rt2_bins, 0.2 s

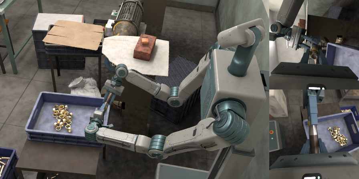R 636 -183 848, 29 41 -86, 96 -13 25, 29. L 642 -116 858, -9 -99 -14, 0 14 -99, 31. Camera 400 993 2103, 5 -72 -69, -99 -15 8

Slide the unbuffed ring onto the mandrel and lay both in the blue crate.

0 128 128 128 128 128 128 255 128 128 128 128 128 128 135
